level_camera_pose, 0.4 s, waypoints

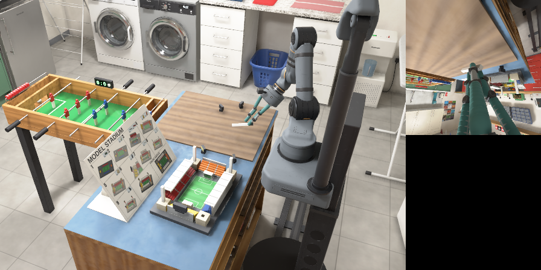R 233 1079 1560, -61 78 -15, 75 50 -44, 15. Base. Camera 1173, 0 60 80, 100 -1 0
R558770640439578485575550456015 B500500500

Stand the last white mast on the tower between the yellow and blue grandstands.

R541762606462580454588517456010
